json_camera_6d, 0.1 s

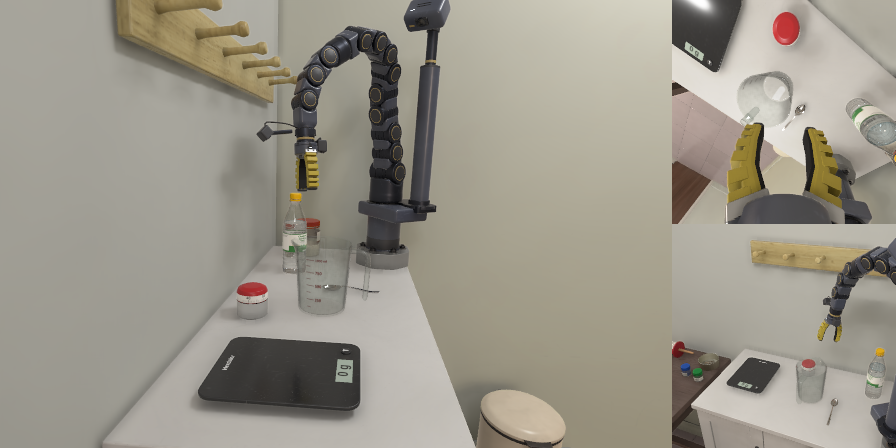R -63 -88 864, 3 100 4, -43 -2 90, 44. Camera 1189, 4 -98 -20
{"arm": {"position": [-0.063, -0.088, 0.864], "rotation": [-0.905, 0.039, -0.425, -0.426, -0.022, 0.905], "gripper": 0.044}}

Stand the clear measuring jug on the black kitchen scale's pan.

{"arm": {"position": [-0.048, -0.043, 0.876], "rotation": [-0.929, 0.031, -0.368, -0.366, 0.063, 0.928], "gripper": 0.042}}
